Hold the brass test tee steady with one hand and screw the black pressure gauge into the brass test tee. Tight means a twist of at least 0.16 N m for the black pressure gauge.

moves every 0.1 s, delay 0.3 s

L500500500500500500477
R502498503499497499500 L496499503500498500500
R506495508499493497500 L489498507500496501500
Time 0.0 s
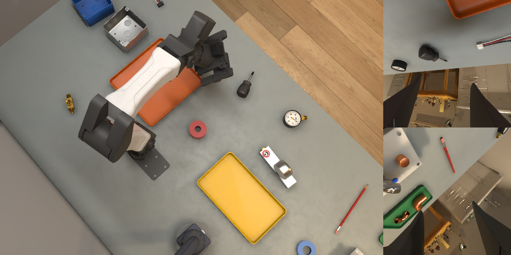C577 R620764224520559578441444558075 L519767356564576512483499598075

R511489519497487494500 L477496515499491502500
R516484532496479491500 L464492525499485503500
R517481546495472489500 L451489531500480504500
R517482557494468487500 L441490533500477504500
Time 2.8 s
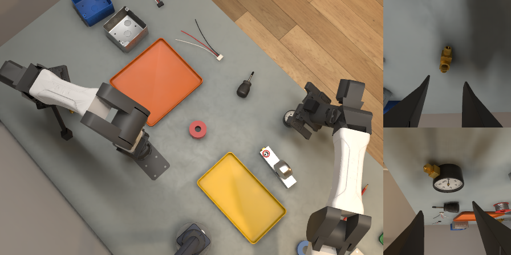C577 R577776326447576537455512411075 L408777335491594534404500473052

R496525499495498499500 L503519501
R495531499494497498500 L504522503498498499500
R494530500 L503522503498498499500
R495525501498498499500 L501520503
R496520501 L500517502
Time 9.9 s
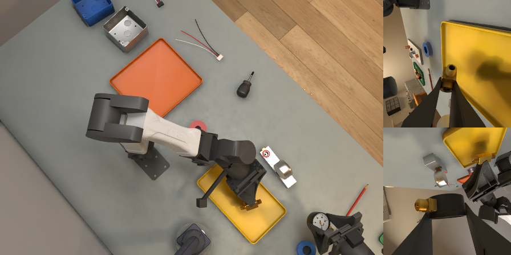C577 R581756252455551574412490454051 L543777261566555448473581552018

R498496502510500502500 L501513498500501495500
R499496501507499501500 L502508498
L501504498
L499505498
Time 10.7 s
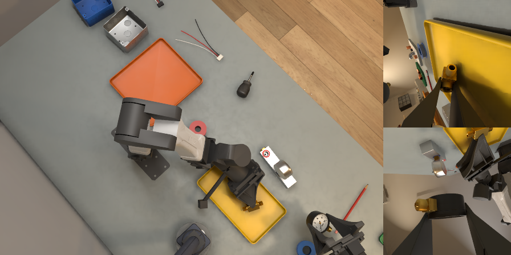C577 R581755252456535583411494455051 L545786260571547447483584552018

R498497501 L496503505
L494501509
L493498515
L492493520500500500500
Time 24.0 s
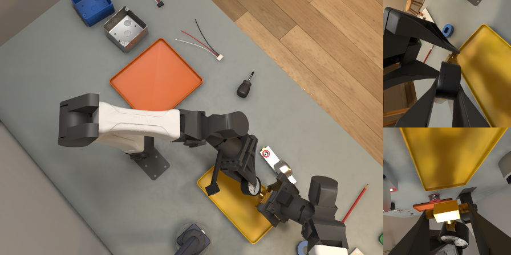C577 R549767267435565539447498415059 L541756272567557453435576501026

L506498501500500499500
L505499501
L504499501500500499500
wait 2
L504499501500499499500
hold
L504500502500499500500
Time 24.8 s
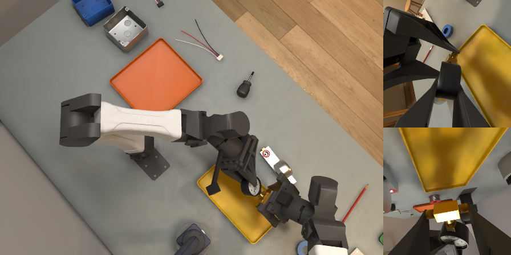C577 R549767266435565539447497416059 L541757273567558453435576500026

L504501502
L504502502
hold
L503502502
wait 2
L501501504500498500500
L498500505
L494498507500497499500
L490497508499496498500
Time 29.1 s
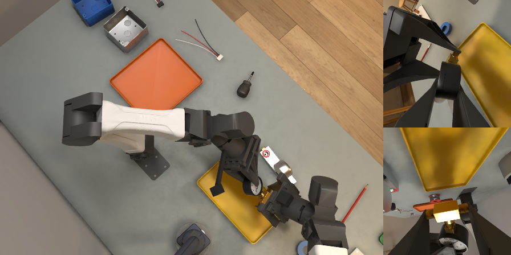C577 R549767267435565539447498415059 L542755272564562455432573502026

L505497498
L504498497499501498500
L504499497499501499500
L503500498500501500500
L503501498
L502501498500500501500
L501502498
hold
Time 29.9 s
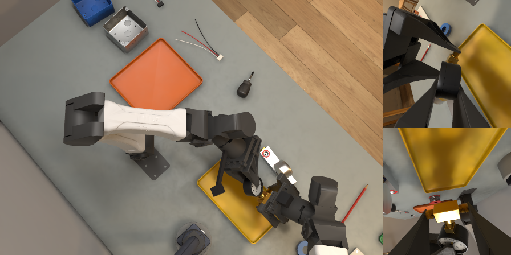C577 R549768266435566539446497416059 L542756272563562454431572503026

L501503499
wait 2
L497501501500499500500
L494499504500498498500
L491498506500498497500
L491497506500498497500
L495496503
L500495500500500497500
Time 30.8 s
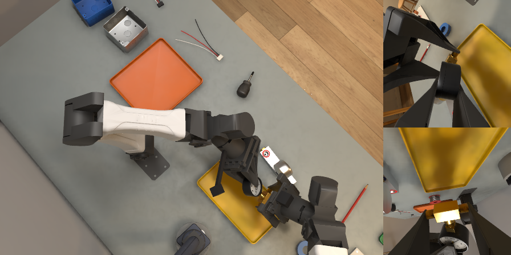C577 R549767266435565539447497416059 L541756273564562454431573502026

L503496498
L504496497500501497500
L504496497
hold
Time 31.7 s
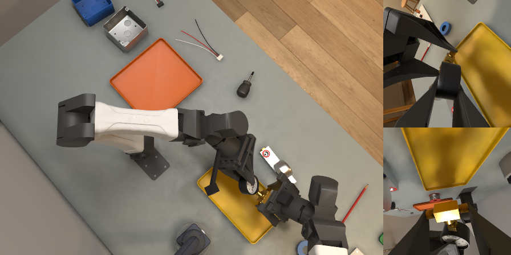C577 R549767267435564540447498415059 L539756273566561455433574502026

L506488499499500504500
L506489499
L506492498
L506496497499501499500
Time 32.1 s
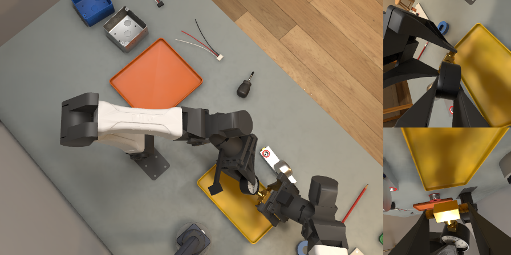C577 R549767267435564540447498415059 L540755273562565455428569501026

L506498498
hold
hold
hold
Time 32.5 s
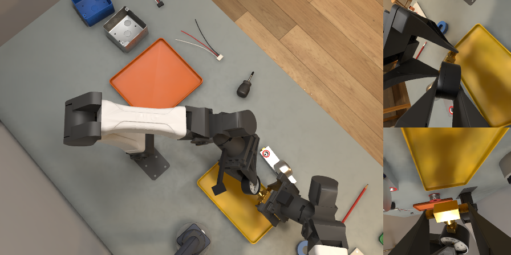C577 R549767267435564540447498415059 L540755273560567455426567501026

L505492497499501496500
L506492497499501495500
L506493497
L505495497
L504497497
L504498497499501498500
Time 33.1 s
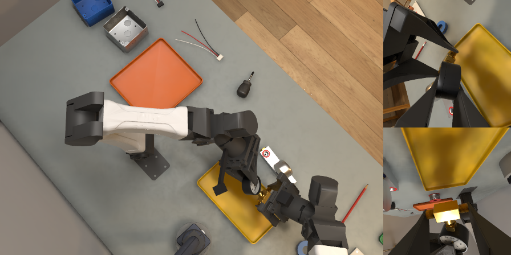C577 R549767267435564540447498415059 L541755273560566455426568501026

L504499497
L504499497
L505500496
L506500496499502499500
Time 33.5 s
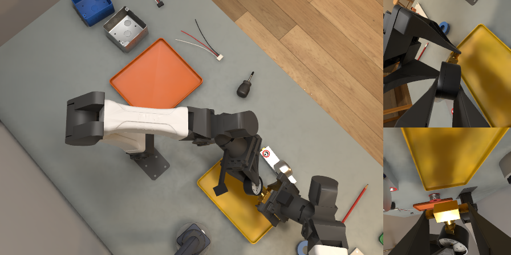C577 R549767267435564540447498415059 L542755273561565455427569502026

L506500497
L505499498500501498500
hold
hold
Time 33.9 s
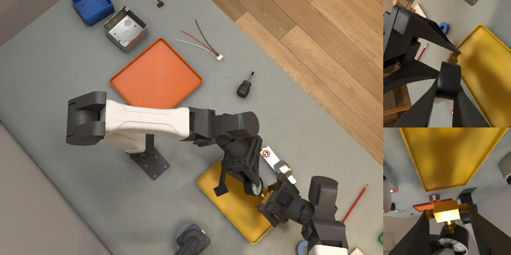C577 R549767266435565539447497416059 L542755272560565454427568502026

R497492506505498502500 L504499499
R498494503503499501500
L504500499
L503501499
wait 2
R498494503 L501502498500501500500
R498495503502499501500 L500503498
hold
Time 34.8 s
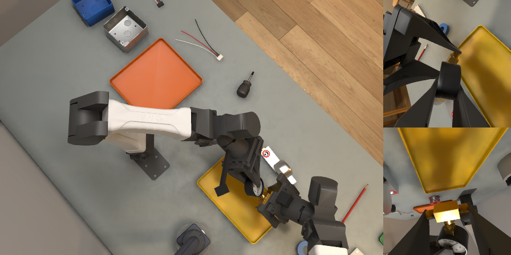C577 R549768266435566539446497416059 L543756272560565453427569502026

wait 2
R499495503 L500503498
L500504497500501500500
hold
R499495504503499500500
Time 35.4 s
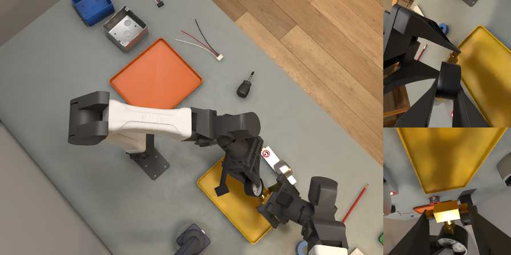C577 R549768266436566538446496416059 L542756272560565453427568502026

R499495505
hold
hold
R501495505503500500500 L499504498
R501496505503500499500
L500503499
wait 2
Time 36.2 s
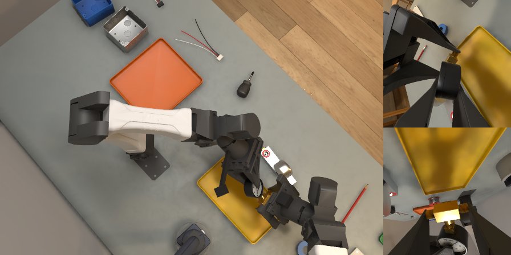C577 R549768265436567538446496416060 L542756271559565453427568503026

L501503498501501500500
L502504497502502499500
L502505497506506496500
R500495505 L502505497511513492500
L502504497520523484500
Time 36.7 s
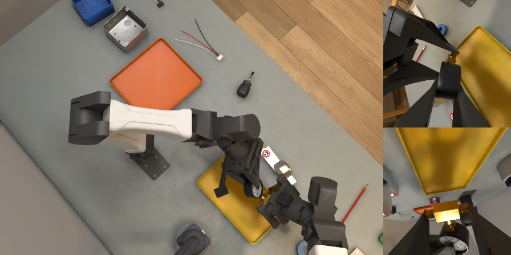C577 R549768265436567538446496416059 L542757271559565453427569504026

L502503498528532478500
L501502498534538474500
L500502498537541471500
L499502499538542470500
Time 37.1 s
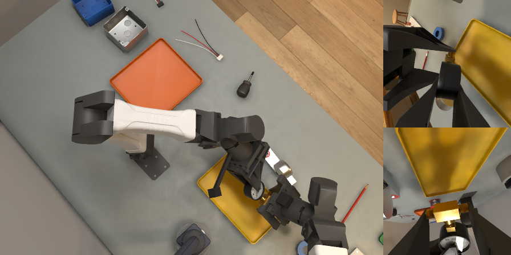C577 R550769264437568537446496416059 L543757270560564452443576531026

L498501500538543470500
L498500501537542471500
L497500501537542471500
L496499502538542471500
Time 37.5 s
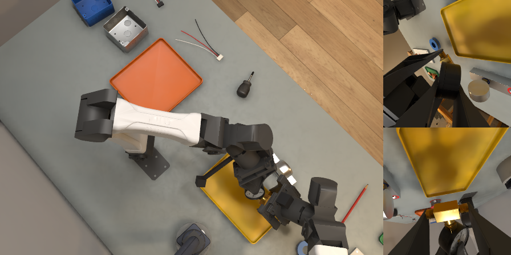C577 R550769264437569537445496416059 L543757269559564451505558581026

L496499502538542470500
L495499502538543470500
L494498502537543470500
L494498502536542470500
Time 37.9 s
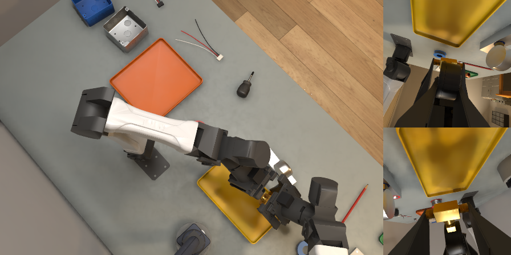C577 R550769265438568538444495417059 L542757269557566451565500576026

L494498501534540472500
L494498500522527482500
hold
L496498499502504498500
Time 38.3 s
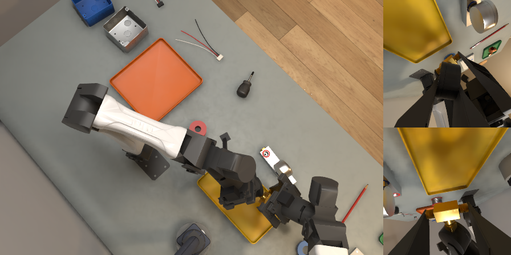C577 R550768266437567539444496417059 L542757270557567452581444517026

hold
hold
L500500500500500500500
hold
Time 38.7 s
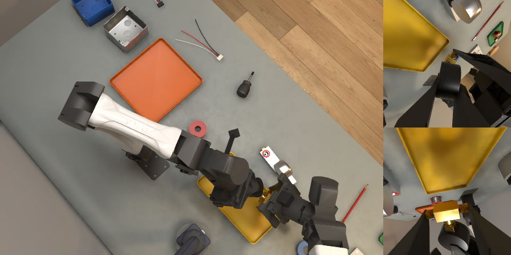C577 R549768266436566539445496417059 L541757270556568453575434496026

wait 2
L498499500497498503540
L497498500492492507540
L498497500481479516536
L501497500472466524500
L502497500466459529500
L501498500464457531500
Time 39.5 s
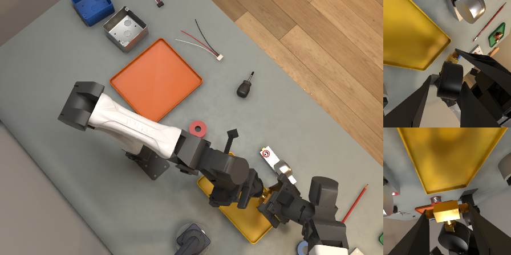C577 R550768266436567539445496416059 L540757271556568452578438502059

L501498501464458531500
L501498501463457531500
L501498501463457532500
L502497500463457532500
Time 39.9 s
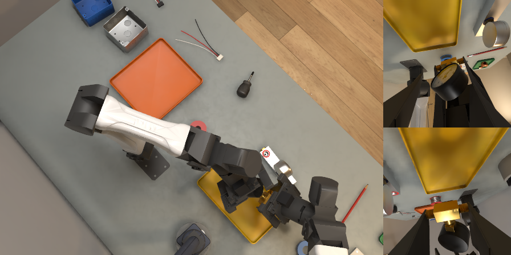C577 R550768266436567539446497416059 L541757271556568452577480561073

L503497500464457531500
L503496501464457531500
L502499501463457531500
L501503501464457532500
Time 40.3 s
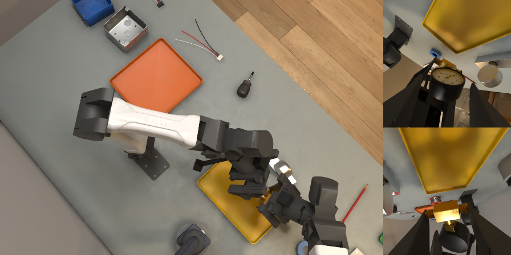C577 R550768266436567539446497416059 L541757271555568451525543587073

L500503500463457532500
L500499501466459529500
L500497501477473518500
L500497501489488507500
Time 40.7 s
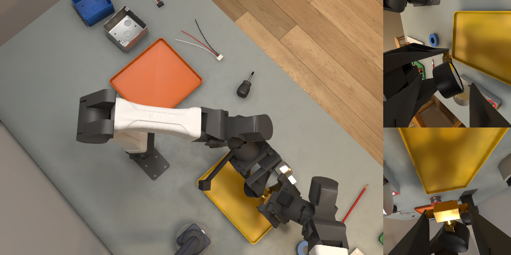C577 R550768266436567539446497416059 L542756272556567451456574551073

hold
hold
L499500499500501499460
L499500499501502498460
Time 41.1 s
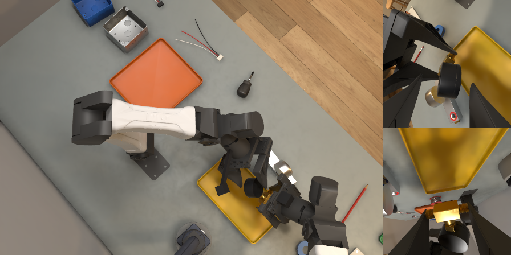C577 R550768266436567539446497416059 L542756272556567452425566504073

L499500500505506495460
L500500500510512491472
L500499500519523484500
L500499500527532477500
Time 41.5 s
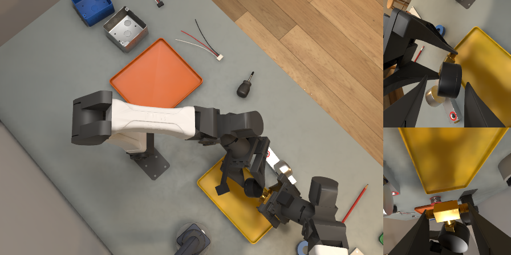C577 R550768266436567539446497416059 L542756272556567451425566505047

L500499500533539473500
L500499500535542471500
L500500500536542471490
L500500501536543470500
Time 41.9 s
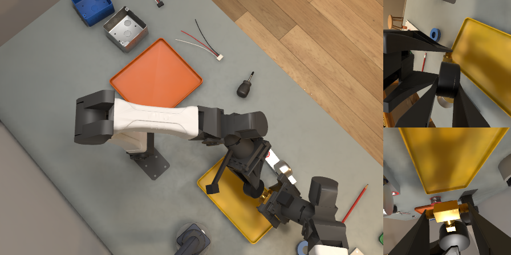C577 R550768266436567539446497416059 L541756272556567451445574539026

L500500501536543470500
L499500500537543470500
L498500500537543470500
L498500500537543470500
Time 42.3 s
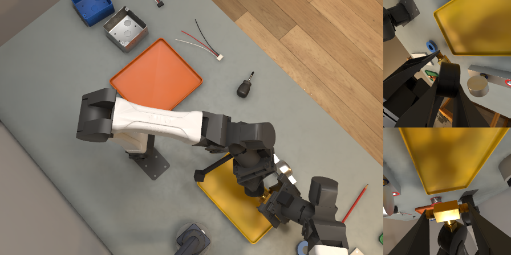C577 R550768266437567539445497417059 L542756271556568452510551585026

L498500500537544470500
L498501500537544470500
L498501500536543470500
L497501499534540472500
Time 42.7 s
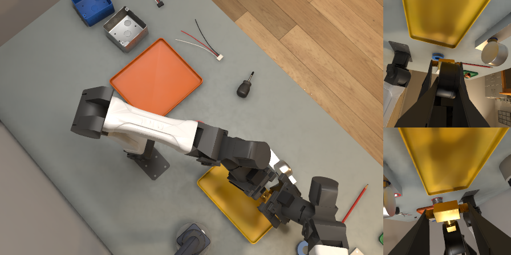C577 R550768266437568539444496417059 L542756271557568454563501578026

L498501499522526482500
L498501500510513492500
L498501499503504498500
hold
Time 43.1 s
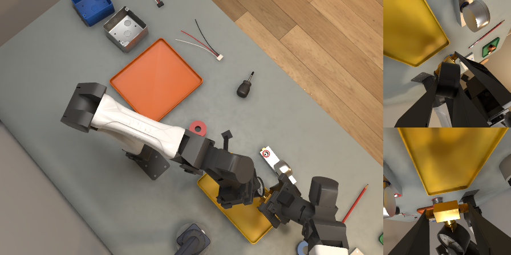C577 R550768266437568539444496417059 L542756271558568455579440511026

hold
L498501500497497503540
L498501500492492507540
L499500499481480515531
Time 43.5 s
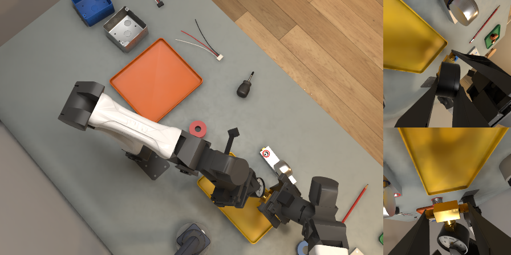C577 R550768266437567539444496417059 L542756271558568455575434498026

L501499500472468523500
L502498500466460528500
L502498500464458530500
L501498500463457531500
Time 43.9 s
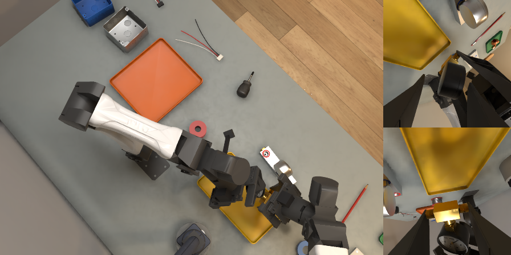C577 R550768266437567539445497417059 L541757271557568454581443515068

L501498500464458531500
L500498500463457531500
L501498500463458530500
L501498500463458530500
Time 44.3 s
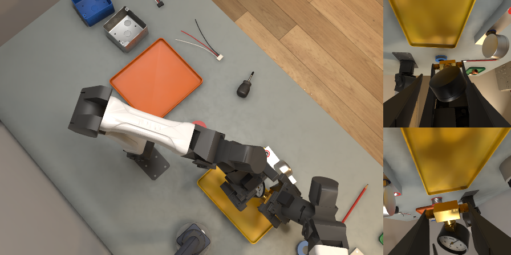C577 R550768266437567539445497416059 L542757272556568454567495574072

L502500500463458530500
L501503500463458531500
L500504500463458532500
L500502500464459531500
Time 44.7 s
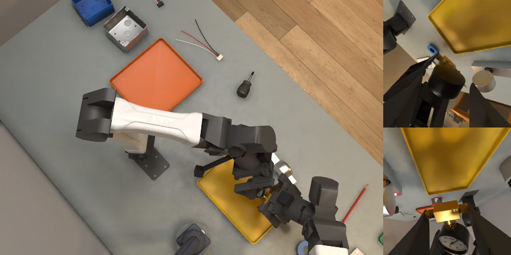C577 R550768266437567539445497416059 L542756272556567452507554584072

L501499501466461528500
L501498501477473517500
hold
L500498500
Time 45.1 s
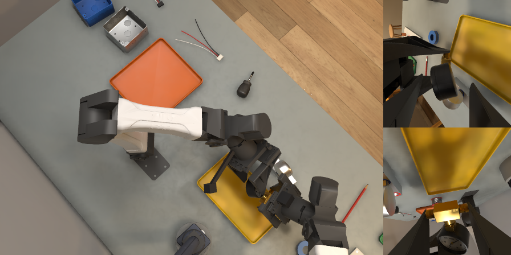C577 R550768266437567539445497416059 L542757272555567451441573534072

L499499500499500500500
hold
L499499500
L499499500499500500460
L499499500500500499460
L499499500501502498460
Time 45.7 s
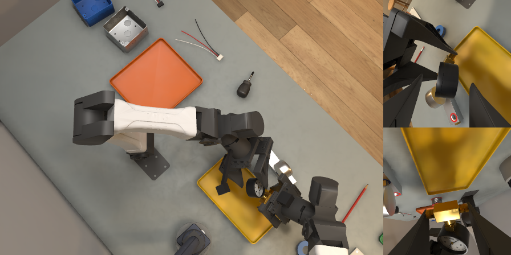C577 R550768266437567539445497416059 L543757272556566451425567504072

L499500500505506495477
L499500500510512491500
L499500500519522484500
L500500500527531478500
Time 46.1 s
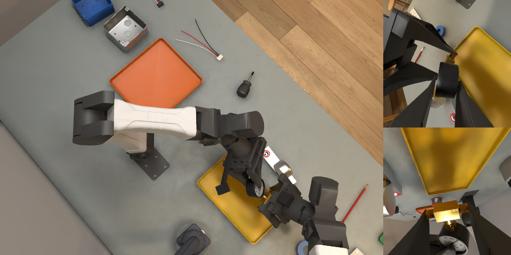C577 R550768266437568539445497416059 L543756272557566451426567505027

L500501501533538473490
L500501501537542470500
L500501501538542470500
L500501502538542470500
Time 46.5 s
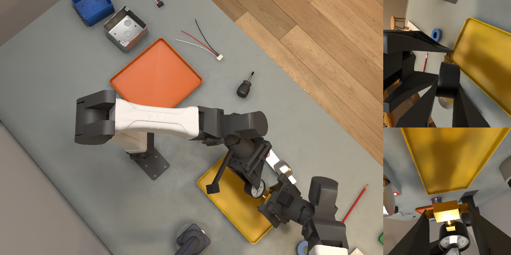C577 R550768266437567539445497416059 L542756271557566451446575538026

L501501502538542470500
L500501501538543469500
L499501501538543469500
L499500501538543469500
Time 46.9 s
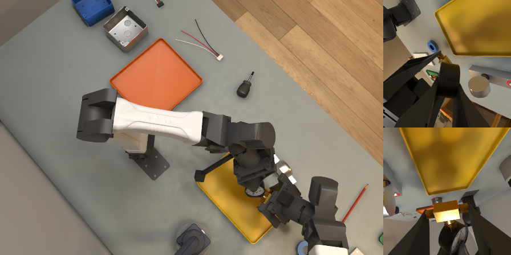C577 R550768266437568539444497417059 L542756271556567451511552585026

L499500501538543469500
L499501501538543469500
L499500500536542469500
L499500499534539472500
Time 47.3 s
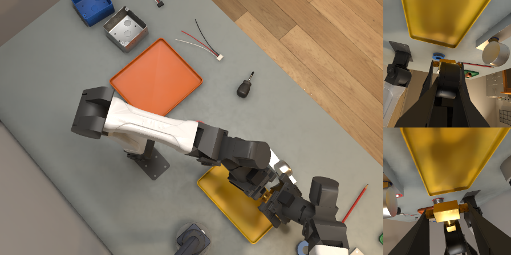C577 R551769266438568539444496418059 L542757271557567453564501577026

L499500499523527481500
hold
L498500499502504497500
hold
